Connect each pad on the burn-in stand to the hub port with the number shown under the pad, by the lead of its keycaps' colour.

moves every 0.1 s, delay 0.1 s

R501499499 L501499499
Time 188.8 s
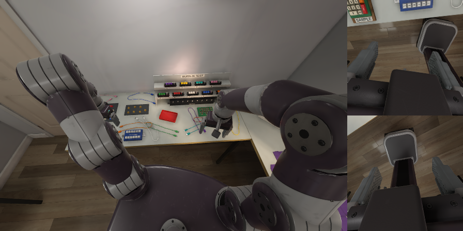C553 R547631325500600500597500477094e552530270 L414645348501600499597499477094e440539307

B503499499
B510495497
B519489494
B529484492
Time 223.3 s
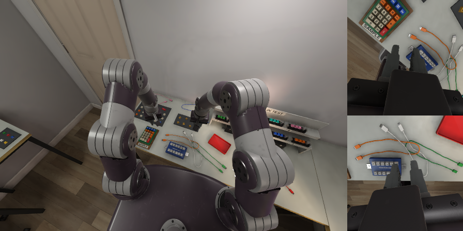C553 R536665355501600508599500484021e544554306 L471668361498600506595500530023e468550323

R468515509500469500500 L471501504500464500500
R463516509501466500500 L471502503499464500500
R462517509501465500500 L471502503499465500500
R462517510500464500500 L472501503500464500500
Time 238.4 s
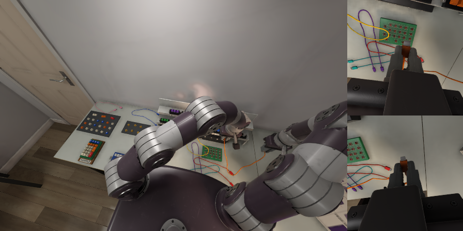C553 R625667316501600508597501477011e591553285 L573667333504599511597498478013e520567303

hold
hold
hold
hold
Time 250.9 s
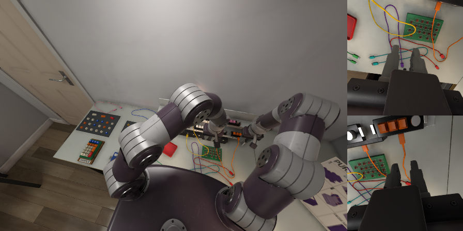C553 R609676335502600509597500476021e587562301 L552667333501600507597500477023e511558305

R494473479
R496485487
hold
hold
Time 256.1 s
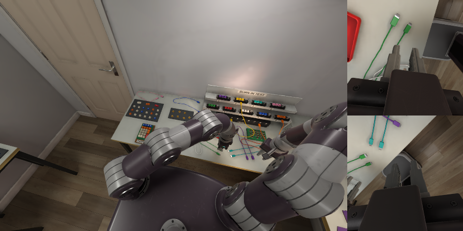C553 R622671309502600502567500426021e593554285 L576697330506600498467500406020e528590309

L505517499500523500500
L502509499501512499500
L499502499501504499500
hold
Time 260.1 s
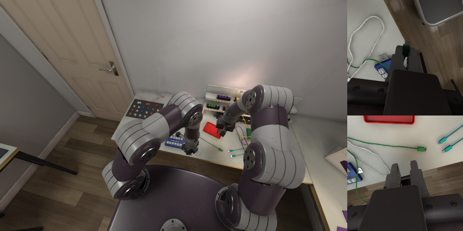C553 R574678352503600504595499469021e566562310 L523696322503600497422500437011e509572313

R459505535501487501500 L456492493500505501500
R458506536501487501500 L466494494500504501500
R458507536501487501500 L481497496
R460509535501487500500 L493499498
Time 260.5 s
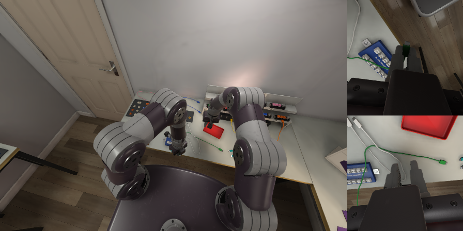C553 R557681367501600505599499487021e556570318 L507693320502600498418500442011e497568312

R462515533502487500500
R466522530502487501500
R469530526501487501500 L500499498
R472535523501487501500
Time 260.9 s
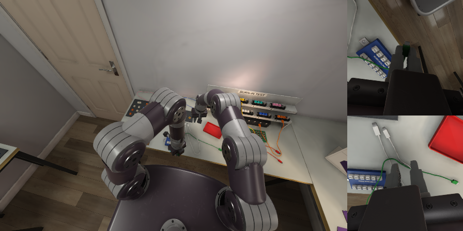C553 R541689381500600506600499506021e547583325 L506693320501600498418500443011e496567312

R478533518501490501500
R485525513502492501500
R492514507
R497504502
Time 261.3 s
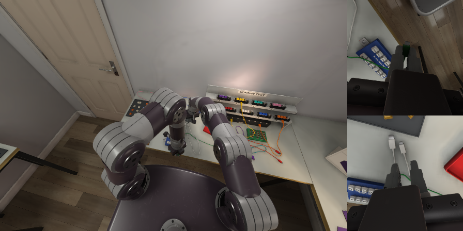C553 R533701388499600506598500520021e542602328 L506693320501600497418500443011e497567311

hold
R501499499500500500500
hold
hold
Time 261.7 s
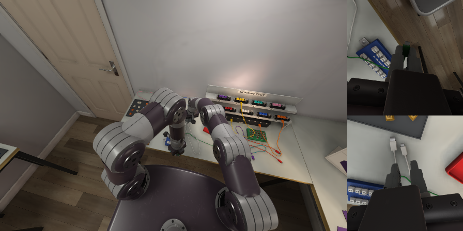C553 R532701388499600506598500520021e542604329 L506693320501600498418500443011e497567312

hold
hold
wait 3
R500513497500497500497
R500527495500494500500
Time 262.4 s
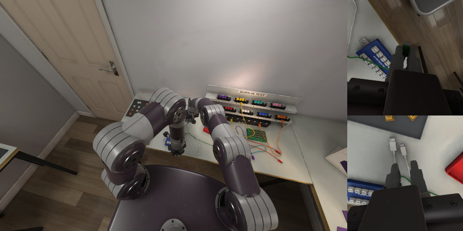C553 R533702388499600507598500521021e542604329 L506693320501600498418500443011e496567312

R500534496501495500500 L501500499
R500532497501497500500
R500525498 L500499499
R500515499
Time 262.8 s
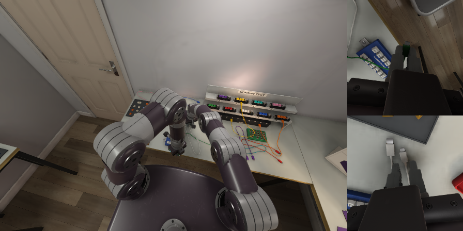C553 R532716387499600506596500527018e542616328 L507693320501600498418500443011e497568311

R500508499
R500505499
R499502503
R498501506
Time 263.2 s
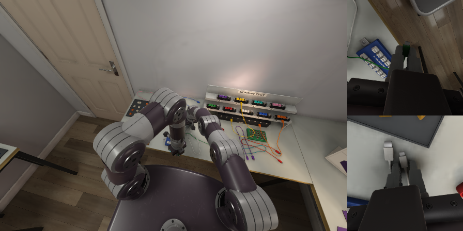C553 R532720387498600506596500527018e542621328 L506693320501600498418500443011e497567312

R499501504
R500501501
R500500499
hold
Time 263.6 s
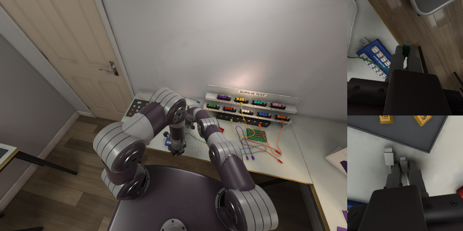C553 R532720389499600506596500527018e542626327 L506693320501600498418500443011e497567312

hold
R500500499500499500482
hold
hold
hold
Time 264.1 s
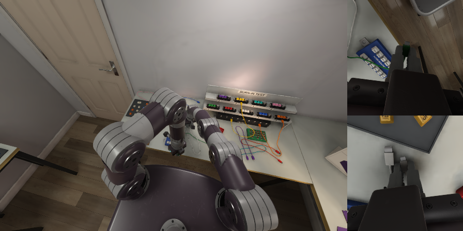C553 R532720389499600506596500528011e542626327 L506693320501600498418500443011e497567312

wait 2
R502492498500503500500
R507483496500506500500
R516478492500514500500
R526479486500523500500
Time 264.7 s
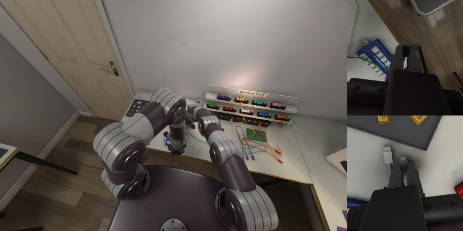C553 R533717388499600507597500524011e542620328 L506693320501600497418500443011e497567311

R534483483500530500500
R539486481499534500500
R541489478499537499500
R541492475499538499500
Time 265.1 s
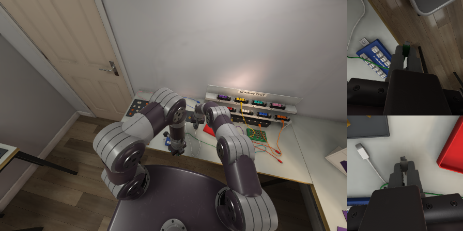C553 R547710382501600507599500483011e549605329 L506693320501600497418500443011e497567312

R538495471499537500500
R536497467500537500500
R536498465500537499500
R536499464499537499500
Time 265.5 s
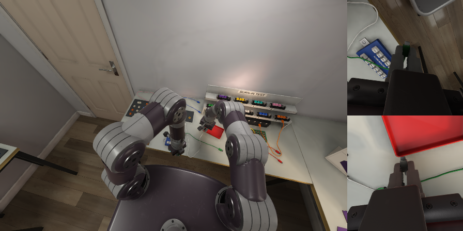C553 R563708371504600506575501434011e558595326 L506693320501600497418500443011e496567312

R533500464499536499500
R529501463499535499500
R524503461500533500500
R520505460500532500500
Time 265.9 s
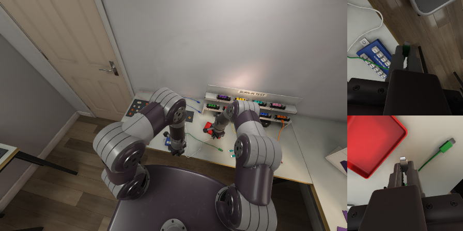C553 R577709355507600502531500405011e567590322 L506693320501600497418500443011e496567312

R517506459499532499500
R516506459499531499500
R513507461500528500500
R510509463500525500500
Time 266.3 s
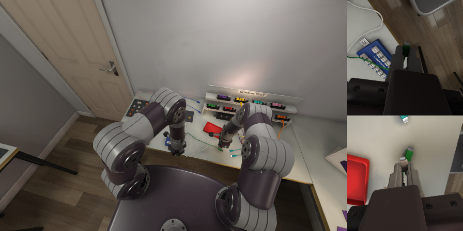C553 R585712338507600499485500401011e574589316 L506693320501600497418500443011e496567312

R505512469499519499500
R502513476499514499500
R500512484500508500500
R499509491500504500500
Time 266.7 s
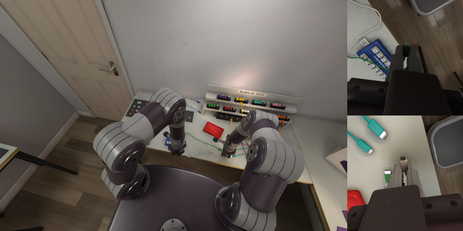C553 R588717325506600497456500410011e577592311 L506693320501600498418500443011e496567312

hold
R500500499500501500510
hold
hold
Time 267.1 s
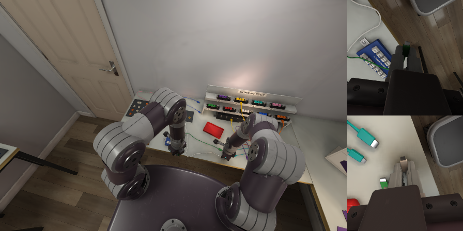C553 R588719323506600496453500412016e578595309 L506693320501600498418500443011e496567312

hold
R499498499
R499493500
R499486501500500499500
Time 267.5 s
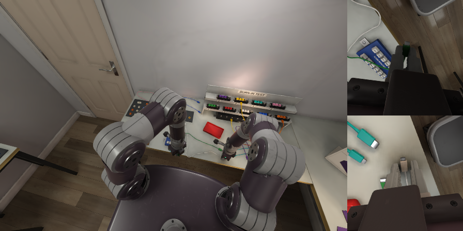C553 R588719323506600496452500412021e578594309 L506693320501600498418500443011e496567312

R498478507500502499500
R497474513499504498500
R496473523498506497500
R495474530498508497503
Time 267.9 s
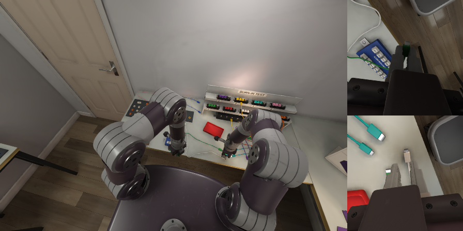C553 R588711326507600496450500413021e576587310 L506693320501600498418500443011e496567312

R494477529498509497500
R495483522498507498500
R497490512
R499496504500501499500
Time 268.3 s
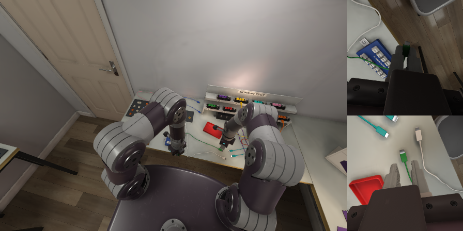C553 R586702338511599492440500420024e571583312 L506693320501600497418500443011e496567312

hold
R500499499500500500500
hold
hold
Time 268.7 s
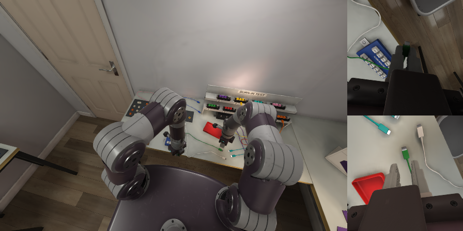C553 R586701339511599491440500420024e570582313 L506693320501600498418500443011e496567312

R499515499500497500500
R498531499501493500500
R498538499501493501500
R498536499
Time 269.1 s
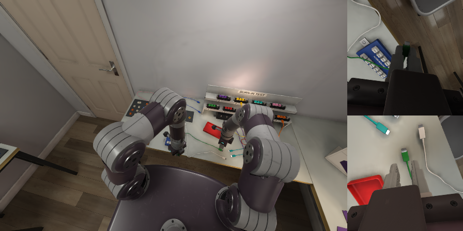C553 R586707339511599492443500418024e571588315 L506693320501600498418500443011e496567312

R499526499500498500500
R499516499
R499509499
R499506499501500500500
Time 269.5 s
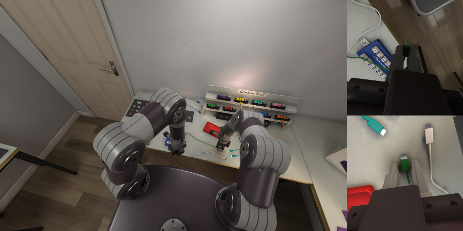C553 R585719339511599492447499415024e571599316 L506693320501600498418500443011e496567312

R500503499
hold
hold
R500502499500500500476
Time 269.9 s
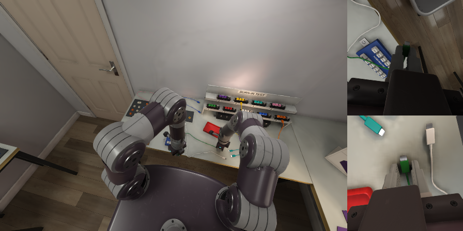C553 R586721339511599493447500415024e572600317 L506693320501600498418500443011e497567312

hold
hold
hold
hold
hold
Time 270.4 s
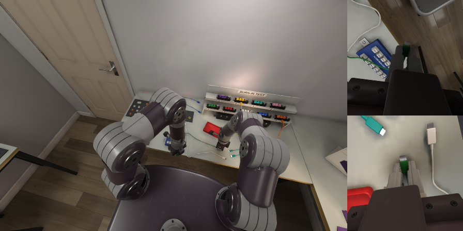C553 R586721340511599494447501415014e572600317 L506693320501600498418500443011e497567312

R499491498500499500500 L499492501500491500500
R500480499500497500500 L498483503500481499500
R500469502500491500500 L498475504500472499500
R499464502500484500500 L497471505499466500500
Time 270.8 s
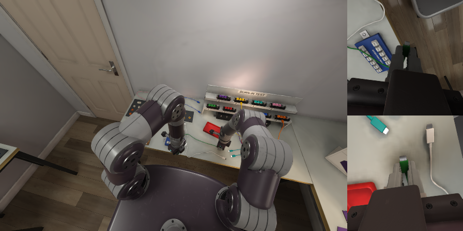C553 R585715339511599494450501413014e571596315 L506689321503600498430500428011e495564311

R498463503500475500500 L498471509499463500500
R499465504500468500500 L500474513499462499500
R499465505499465500500 L504480518500461499500
R498465504499465500500 L508486523500462499500
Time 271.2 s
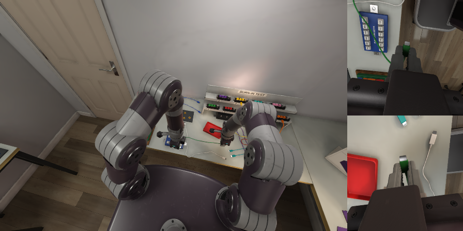C553 R585700341513599500487501401014e570582313 L506677326504600499478500402011e493553313

R498465504500464500500 L511490527500462499500
R498466504500464500500 L512492529500462499500
R497466505500464500500 L512492529500462499500
R496466506499464500500 L512492529501462499500
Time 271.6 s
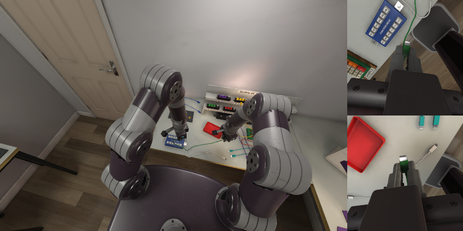C553 R585685343512599506540501408014e569569309 L511673338505600501533499406011e493550316

R494469508499464500500 L512492529501462500500
R491471512500464500500 L512492530501461499500
R488476517500465500500 L512492530501461499500
R486479519500466500500 L511493528501463499500
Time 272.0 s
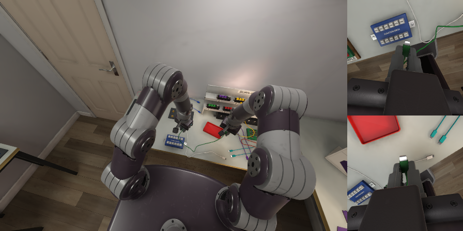C553 R582673348508599511580500440014e568558305 L517670351503600505579500438011e494552319

R486483517500471500500 L509493524501469499500
R489487513500478501500 L507495517501477499500
R494493507500488501500 L503496509501487500500
L501498502
